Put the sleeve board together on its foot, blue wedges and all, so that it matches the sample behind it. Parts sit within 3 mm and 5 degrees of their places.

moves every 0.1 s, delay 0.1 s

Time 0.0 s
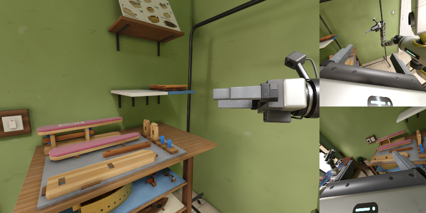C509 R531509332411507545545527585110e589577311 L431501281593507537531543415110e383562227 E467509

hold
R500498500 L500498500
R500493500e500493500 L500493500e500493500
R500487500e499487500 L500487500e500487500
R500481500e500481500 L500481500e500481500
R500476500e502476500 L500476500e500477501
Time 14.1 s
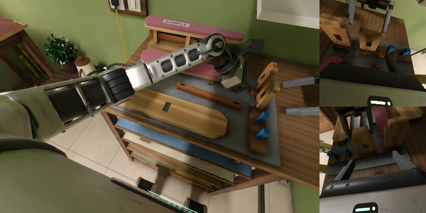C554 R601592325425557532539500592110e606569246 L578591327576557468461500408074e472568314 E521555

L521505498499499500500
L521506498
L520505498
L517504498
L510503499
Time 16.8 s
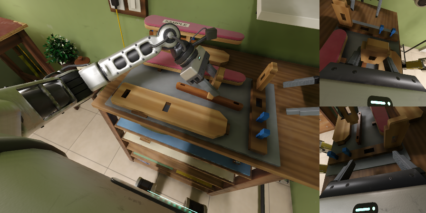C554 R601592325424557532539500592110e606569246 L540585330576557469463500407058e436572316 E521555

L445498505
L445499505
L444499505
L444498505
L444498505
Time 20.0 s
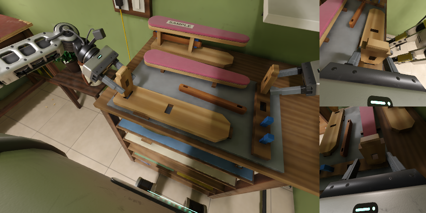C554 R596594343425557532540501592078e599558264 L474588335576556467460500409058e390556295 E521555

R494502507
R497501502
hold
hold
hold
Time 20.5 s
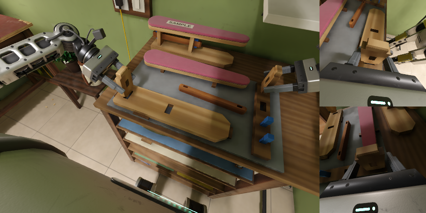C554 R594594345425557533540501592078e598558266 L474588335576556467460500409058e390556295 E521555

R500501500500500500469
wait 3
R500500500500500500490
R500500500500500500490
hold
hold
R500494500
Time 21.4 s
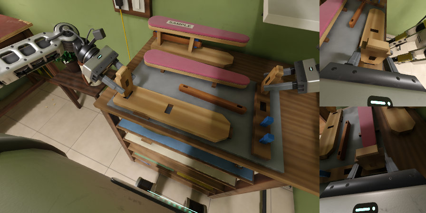C554 R594595345425557533540501592058e598558266 L474588335576556467460500409058e390556295 E521555

R500485500
R498481497
R493484490
R487491480
R481496471e504535465
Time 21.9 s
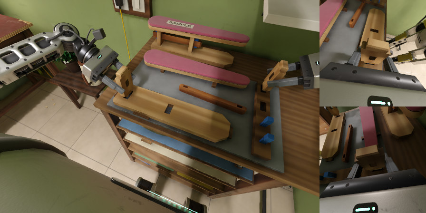C554 R592588342425558533540501591058e601564258 L474588335576556466460500409058e390556295 E521555

R475498467
R466497467
R459497470501499500500
R453497478
R449497488
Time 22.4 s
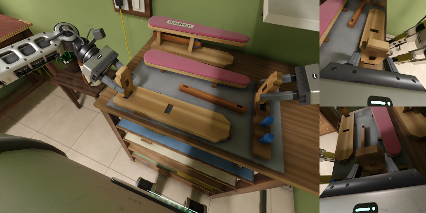C554 R575587326425558533541500591058e600579240 L474588335576556466460500409058e390556295 E521555

R446498495e483516498
R447498497e481514502
R447497498e481512504
R447497498e481510506
R447497498e480510508
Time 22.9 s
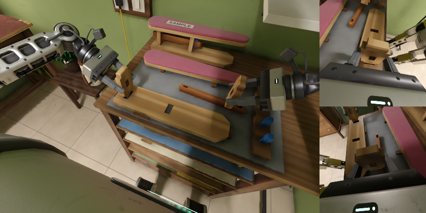C554 R546586323425557533540500592058e590587241 L474588335576556467460500409058e390556295 E521555

R447498498
R447498498
R448498498
R449502498
R453506499e473508508
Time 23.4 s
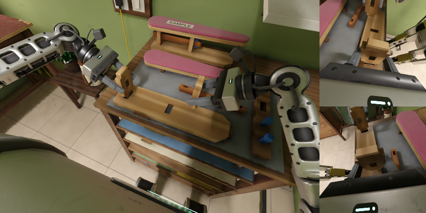C554 R517585322425557533540500592058e579591246 L474588335576556466460500409058e390556295 E521555

R464509500
R478509500
R490506500
hold
hold
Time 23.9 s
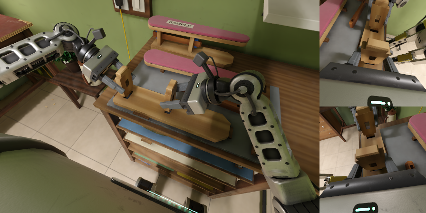C554 R503588322425557533540500592058e572593248 L474588335576556467460500409058e390556295 E521555

hold
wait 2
Le503510497
Le508520495
Le510524494
Le512524495
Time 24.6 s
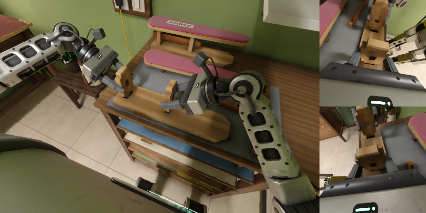C554 R503588322425557533540500592058e572593247 L474588335576556467460500409058e393563293 E521555

Le514525495
Le517525495
Le514519497
L500500500
hold
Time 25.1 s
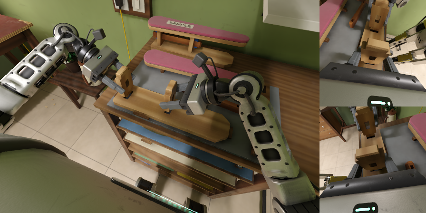C554 R503589322425557533540500592058e572593247 L474588335576556466460500409058e400573291 E521555

hold
hold
R500503500 L500502500
R500507499499500500500 L500505500
R500509499 L500507500
R500507500 L500507500
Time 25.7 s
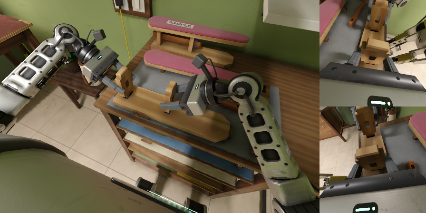C554 R503591322425558532540501592058e572593246 L474590335576556466460500409058e400574291 E521555

R500507500 L500507500
R500507500 L500507500
R500507500 L500508500
R500506500 L500507500
R500504500 L501505499
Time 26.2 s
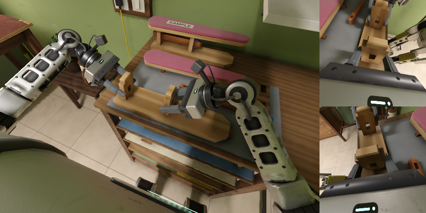C554 R503594322425558532540501592058e572594245 L473593336576555466460500409058e400574290 E521555

hold
hold
L500504500499500499500
L499502500499500497500
L498501500499500496500
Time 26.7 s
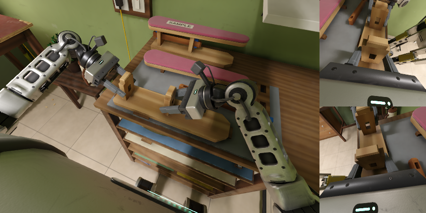C554 R503594322425557533540501592058e572594245 L473593336578553466460500409058e400575290 E521555

L497500501499500496500
hold
L500502500
L500502500500500500500
hold
hold
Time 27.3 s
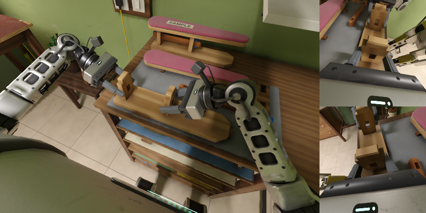C554 R503594322425557532540501592058e572594245 L472593336580549465460501408058e400576289 E521555

R500502500500500499522 L500501500500500500522
R500501500 L500500500
R500499500
R501497499 L500497500
R508494496 L499489500
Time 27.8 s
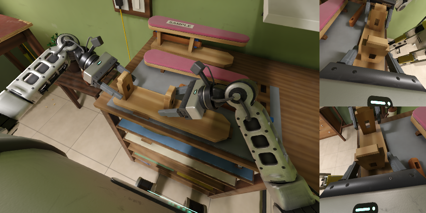C554 R503594322425558532540500592080e572594245 L472593336580549465460500408080e400575289 E521555

R518489494 L499479501
R532486492499501499500e518496495 L498465501
R543487493498501497480e523493494 L501456500500500500484
R550493497497501494500e527489496 L514461494500500501500
R553499501496502492473e527487498 L529472487501500502469
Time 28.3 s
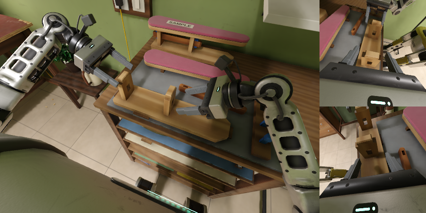C554 R522588319429562532542501591060e583591242 L474575335580550466460500408064e399570294 E521555

R555503503496502491500 L540485483501500503500
R555503503496502491486 L545495481501500504480
R555504504496502491500 L546499480501500503500
R555504504496503491496 L544499481502500503492e524510513
R553505502496503491500 L534499485
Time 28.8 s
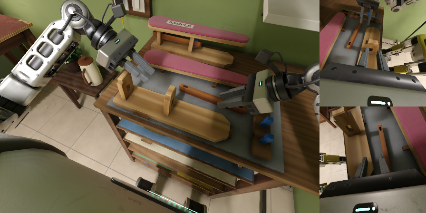C554 R552590320441575530546500589027e596582241 L497571325576556467460500409016e408573300 E521555

R550508501496502492500e515489496 L523499490501500501500
R536512500498501495500 L512500495500500501500
R521515498 L504500499
R509510498499500499500
hold
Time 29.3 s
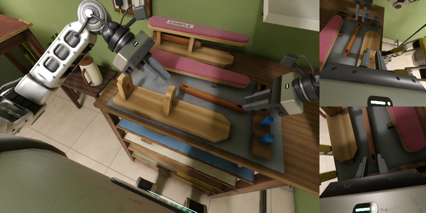C554 R569595320448581528547500588027e601579238 L504570322575557467460500409016e412574303 E521555

hold
hold
R498505501
R496510502501500500500
R496512502
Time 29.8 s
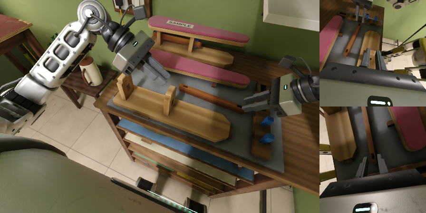C554 R568597320448581528547500588027e601580238 L504570322575557467460500409016e412574303 E521555

R498510501
R499507501
hold
hold
R499500500500500499481
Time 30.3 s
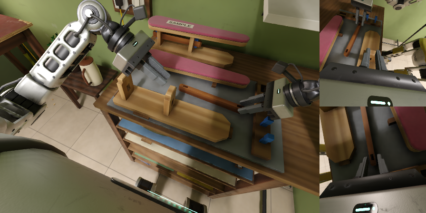C554 R567600321448581528547500588027e600581237 L504570322575557467460500409016e412574303 E521555

hold
hold
hold
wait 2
R500491500 L505504498
R500482497 L509508496
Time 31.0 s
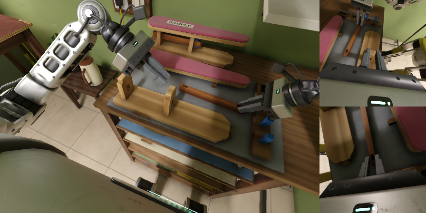C554 R567599321449581528547499588015e600580238 L504571322575557467460500409016e413575303 E521555

R500476486500499501500 L511510495
R499475472500498501500 L509509495
R498478461500497500500e510499476 L506509497
R497483456500496500500e509500471 L502509499
R494489458500496501500e507499471
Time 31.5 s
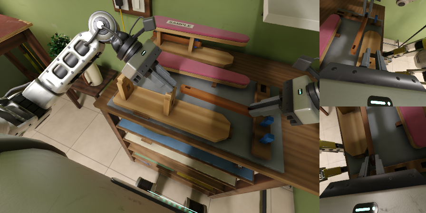C554 R566587305448581526544499590015e605578229 L508576320575557467460500409016e414577301 E521555

R492495465499496501500
R490504481
R490511497
R493509503
hold
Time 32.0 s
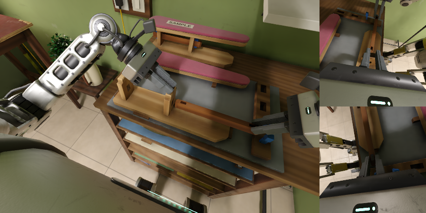C554 R562589296447581524541500591015e605579222 L508576320575557467460500409016e414577301 E521555

R500500500
hold
R500500500
R498500501501500500500
R496500502
R493500503
R491500504
